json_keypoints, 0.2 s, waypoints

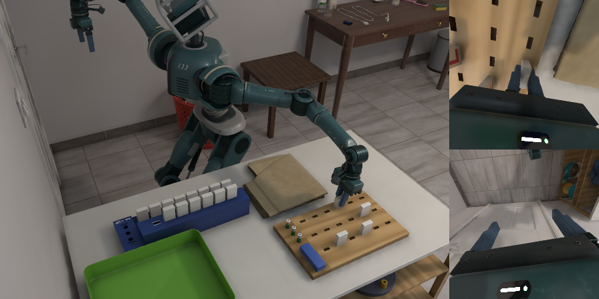R 381 -293 417, 0 0 -100, 0 100 0, 110. L -135 733 51, 12 -2 -99, -14 -99 0, 15. Base. Camera 842 1407 1141, -45 -65 -61, -83 56 0
{"right": {"points": [380.8, -293.1, 537.1, 380.8, -358.2, 417.1, 380.9, -228.2, 417.1]}, "left": {"points": [-150.2, 734.8, 170.2, -137.8, 715.5, 51.1, -132.9, 750.2, 51.2]}, "base": [0.0, 0.0, 0.000]}

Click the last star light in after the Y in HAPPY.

{"right": {"points": [380.8, -293.2, 537.1, 380.8, -358.2, 417.1, 381.0, -228.2, 417.1]}, "left": {"points": [-150.2, 734.7, 172.2, -136.7, 723.0, 53.2, -133.9, 742.8, 53.2]}, "base": [-0.1, 0.0, 0.000]}
